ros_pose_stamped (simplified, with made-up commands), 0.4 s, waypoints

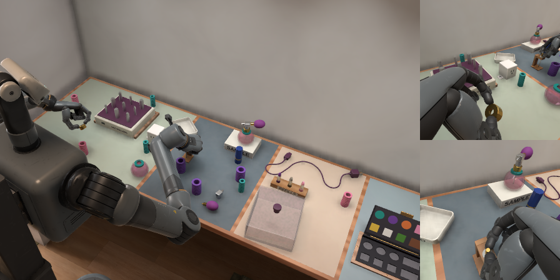R 622 -77 70, 17 47 -87, 78 -60 -17, 0, tips 17 33 108, 24 53 110, 6 44 75, -13 40 67. L 420 287 140, -7 -58 -81, -99 12 0, 10, tips 17 -27 108, 25 -62 109, 6 -45 64, -14 -43 56. Base. Camera -326 -802 1230, 61 40 -68, 56 -83 3
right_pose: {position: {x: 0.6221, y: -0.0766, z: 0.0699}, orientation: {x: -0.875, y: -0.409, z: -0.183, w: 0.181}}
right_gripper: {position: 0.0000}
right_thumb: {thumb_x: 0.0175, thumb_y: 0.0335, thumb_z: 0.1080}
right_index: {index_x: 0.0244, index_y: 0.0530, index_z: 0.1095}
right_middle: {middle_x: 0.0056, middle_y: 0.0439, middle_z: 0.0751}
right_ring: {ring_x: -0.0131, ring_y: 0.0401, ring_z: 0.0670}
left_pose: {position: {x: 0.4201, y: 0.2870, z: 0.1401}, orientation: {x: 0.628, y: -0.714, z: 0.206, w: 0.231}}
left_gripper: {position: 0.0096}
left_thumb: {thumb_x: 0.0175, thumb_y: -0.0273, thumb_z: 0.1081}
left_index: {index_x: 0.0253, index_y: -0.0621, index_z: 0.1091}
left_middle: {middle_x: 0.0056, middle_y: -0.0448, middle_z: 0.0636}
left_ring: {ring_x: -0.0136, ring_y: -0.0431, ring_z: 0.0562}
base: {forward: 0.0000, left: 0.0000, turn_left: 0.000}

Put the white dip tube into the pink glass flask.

right_pose: {position: {x: 0.6222, y: -0.0766, z: 0.0866}, orientation: {x: -0.875, y: -0.409, z: -0.183, w: 0.181}}
right_thumb: {thumb_x: 0.0184, thumb_y: 0.0389, thumb_z: 0.1051}
right_index: {index_x: 0.0244, index_y: 0.0470, index_z: 0.1057}
right_middle: {middle_x: 0.0056, middle_y: 0.0439, middle_z: 0.0726}
right_ring: {ring_x: -0.0131, ring_y: 0.0401, ring_z: 0.0645}
left_gripper: {position: 0.0000}
left_thumb: {thumb_x: 0.0195, thumb_y: -0.0382, thumb_z: 0.1032}
left_index: {index_x: 0.0244, index_y: -0.0504, index_z: 0.1029}
left_middle: {middle_x: 0.0056, middle_y: -0.0449, middle_z: 0.0635}
left_ring: {ring_x: -0.0135, ring_y: -0.0432, ring_z: 0.0562}
base: {forward: 0.0001, left: 0.0000, turn_left: 0.000}
